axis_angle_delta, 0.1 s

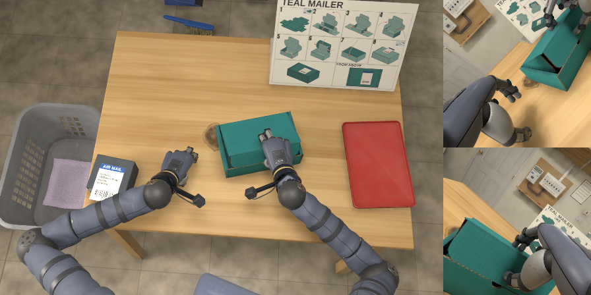R 595 -82 861, 47 12 -88, 85 21 48, 45, tips 15 17 124, 24 77 125, 6 77 125, -10 40 66, -22 39 60. L 517 141 856, 17 -5 -98, -94 28 -18, 54, tips 15 -12 124, 24 -81 125, 7 -81 125, -10 -40 66, -22 -39 60. Base. Camera 55 11 2124, 39 3 -92, 5 -100 -1

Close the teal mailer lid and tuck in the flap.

right position: -0.2 -0.1 -0.8; rotation: -0.14 0.95 0.27 0.2; gripper: 3.1; thumb: 0.0 0.2 0.0; index: 0.0 0.0 0.0; middle: 0.0 -0.1 0.0; ring: 0.0 0.0 0.0; little: 0.0 -0.1 0.0
left position: 0.1 0.0 -0.1; rotation: 0.11 0.99 0.13 0.1; gripper: 5.4; thumb: 0.0 -0.1 0.0; index: 0.0 0.0 0.0; middle: 0.0 0.0 0.0; ring: 0.0 0.0 0.0; little: 0.0 0.0 0.0
base: 0.0 0.0 0.0
